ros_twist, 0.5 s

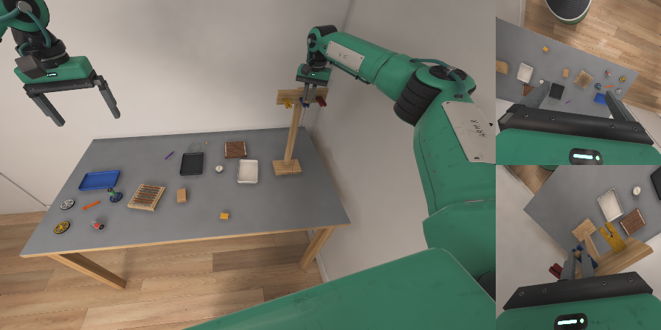R 772 -435 1268, -1 1 -100, 64 77 0, 12. L 624 234 1404, 0 0 -100, 0 100 0, 110. Camera 135 -21 1675, 65 -18 -73, -26 -97 0

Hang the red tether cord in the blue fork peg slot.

right_twist: {linear: {x: 0.020, y: -0.006, z: -0.011}, angular: {x: 0.00, y: 0.00, z: 0.00}}
right_gripper: {position: 0.009}
left_twist: {linear: {x: 0.000, y: 0.000, z: 0.000}, angular: {x: 0.00, y: 0.00, z: 0.00}}
left_gripper: {position: 0.110}
